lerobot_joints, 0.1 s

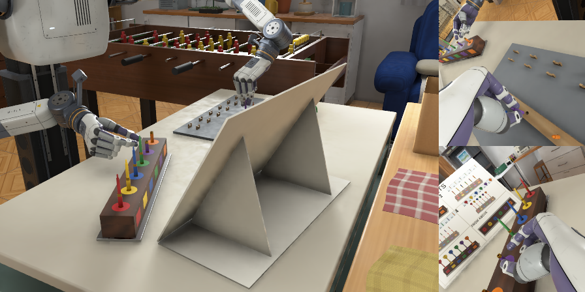R joints -17 19 -41 126 -61 -52 145, 431 -68 81, 77 58 -28, 60 -80 0, 8, tips 15 30 125, 16 63 125, 6 43 74, -10 40 66, -22 39 59. L joints 94 71 -119 91 131 -70 -104, 434 364 68, 0 0 -100, 31 95 0, 0, tips 15 -36 124, 17 -51 126, 6 -44 65, -10 -41 58, -21 -41 53. Torso joints 655. Base. Camera 1149 -628 448, -58 71 -40, 77 63 0
{"right_j1.pos": -16.6, "right_j2.pos": 19.4, "right_j3.pos": -41.3, "right_j4.pos": 126.1, "right_j5.pos": -61.3, "right_j6.pos": -51.7, "right_j7.pos": 145.0, "right_grip.pos": 8, "right_thumb_x.pos": 14.7, "right_thumb_y.pos": 30.5, "right_thumb_z.pos": 124.5, "right_index_x.pos": 15.6, "right_index_y.pos": 62.8, "right_index_z.pos": 125.3, "right_middle_x.pos": 6.2, "right_middle_y.pos": 43.4, "right_middle_z.pos": 74.1, "right_ring_x.pos": -9.7, "right_ring_y.pos": 40.0, "right_ring_z.pos": 65.8, "right_little_x.pos": -21.7, "right_little_y.pos": 39.4, "right_little_z.pos": 59.1, "left_j1.pos": 94.4, "left_j2.pos": 70.7, "left_j3.pos": -118.6, "left_j4.pos": 91.3, "left_j5.pos": 131.0, "left_j6.pos": -69.5, "left_j7.pos": -103.9, "left_grip.pos": 0, "left_thumb_x.pos": 15.0, "left_thumb_y.pos": -35.6, "left_thumb_z.pos": 124.5, "left_index_x.pos": 16.9, "left_index_y.pos": -51.4, "left_index_z.pos": 125.5, "left_middle_x.pos": 6.2, "left_middle_y.pos": -43.7, "left_middle_z.pos": 64.9, "left_ring_x.pos": -9.6, "left_ring_y.pos": -40.8, "left_ring_z.pos": 58.2, "left_little_x.pos": -21.3, "left_little_y.pos": -41.1, "left_little_z.pos": 52.6, "t1.pos": 654.6, "forward.pos": 0.0, "left.pos": 0.0, "turn_left.pos": 0.0}

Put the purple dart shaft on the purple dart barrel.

{"right_j1.pos": -16.6, "right_j2.pos": 19.4, "right_j3.pos": -41.3, "right_j4.pos": 126.1, "right_j5.pos": -61.3, "right_j6.pos": -51.7, "right_j7.pos": 145.0, "right_grip.pos": 8, "right_thumb_x.pos": 14.8, "right_thumb_y.pos": 29.8, "right_thumb_z.pos": 124.5, "right_index_x.pos": 14.8, "right_index_y.pos": 63.2, "right_index_z.pos": 126.0, "right_middle_x.pos": 6.0, "right_middle_y.pos": 43.6, "right_middle_z.pos": 73.9, "right_ring_x.pos": -9.7, "right_ring_y.pos": 40.0, "right_ring_z.pos": 65.5, "right_little_x.pos": -21.6, "right_little_y.pos": 39.3, "right_little_z.pos": 59.2, "left_j1.pos": 94.4, "left_j2.pos": 70.7, "left_j3.pos": -118.6, "left_j4.pos": 91.2, "left_j5.pos": 131.0, "left_j6.pos": -69.6, "left_j7.pos": -103.9, "left_grip.pos": 0, "left_thumb_x.pos": 16.0, "left_thumb_y.pos": -44.0, "left_thumb_z.pos": 121.9, "left_index_x.pos": 16.7, "left_index_y.pos": -48.8, "left_index_z.pos": 123.6, "left_middle_x.pos": 6.2, "left_middle_y.pos": -44.7, "left_middle_z.pos": 63.9, "left_ring_x.pos": -10.6, "left_ring_y.pos": -41.7, "left_ring_z.pos": 57.4, "left_little_x.pos": -20.9, "left_little_y.pos": -41.4, "left_little_z.pos": 52.2, "t1.pos": 654.6, "forward.pos": 0.0, "left.pos": 0.0, "turn_left.pos": 0.0}
